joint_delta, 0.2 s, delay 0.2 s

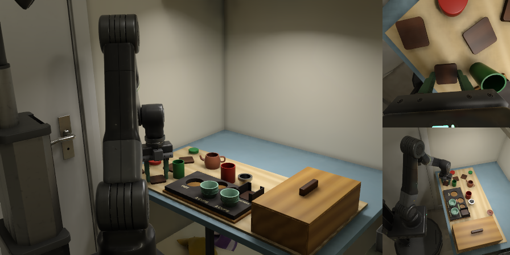R joints -56 36 99 0 46 -14, 357 323 24, 0 0 -100, 94 -34 0, 53. Torso joints 397. Base. Camera -339 -805 641, 57 76 -32, 79 -61 -3

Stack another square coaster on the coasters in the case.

R499491496500514501494 B500500500
